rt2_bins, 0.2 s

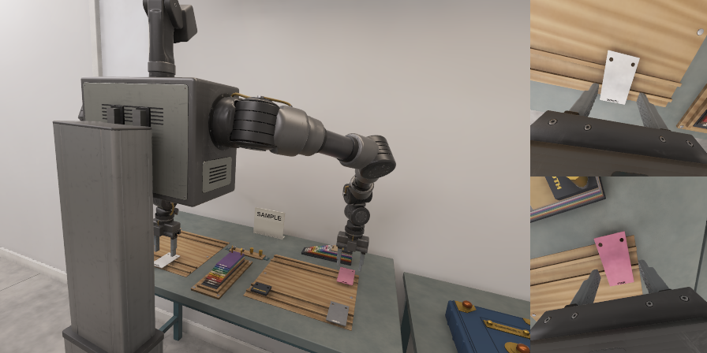R 530 -456 909, 1 0 -100, 6 -100 0, 68. L 246 195 908, 0 0 -100, 6 -100 0, 68. Base. Camera -504 -549 1437, 89 41 -21, 43 -90 7

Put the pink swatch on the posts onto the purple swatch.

0 128 128 128 128 128 128 97 128 128 128 128 128 128 97 120 128 128
